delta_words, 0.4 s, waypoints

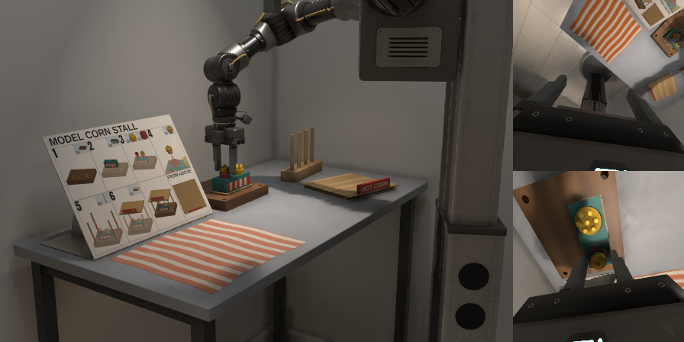R -92 415 1764, 0 100 0, 83 0 -56, 42. L 34 -26 1328, 0 100 0, 15 0 99, 110. Base. Camera 519, 0 23 97, 100 0 0

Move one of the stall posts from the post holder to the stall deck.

R right 19 up 38 away 22 tipaway 0 close 3 L right 0
